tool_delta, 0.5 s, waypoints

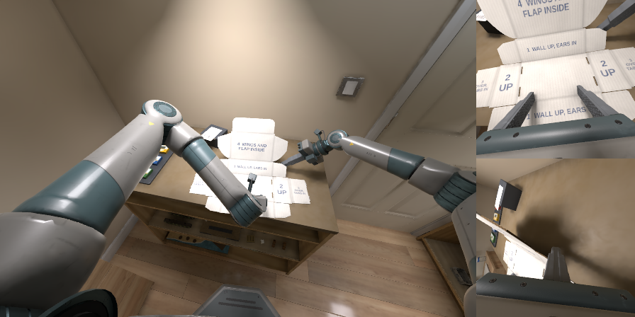R 228 578 541, -65 74 19, 75 67 -3, 0. L 38 594 369, 6 77 63, 99 0 -10, 110. Base. Camera 614, 0 70 71, 100 0 0

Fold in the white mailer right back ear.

R501501502500500500500 L493501509500498500501 B500500500
